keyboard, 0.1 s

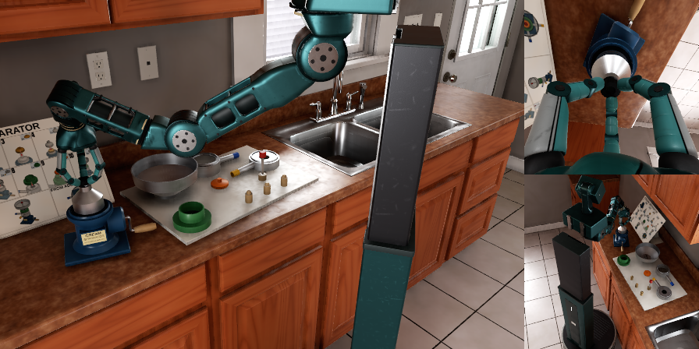R -445 540 1001, -1 100 0, 34 0 -94, 22, tips 0 -21 150, 16 9 150, -16 9 150. Base. Camera 752, 0 46 89, 100 -1 0

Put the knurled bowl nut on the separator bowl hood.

> a1 r1 e5 x15
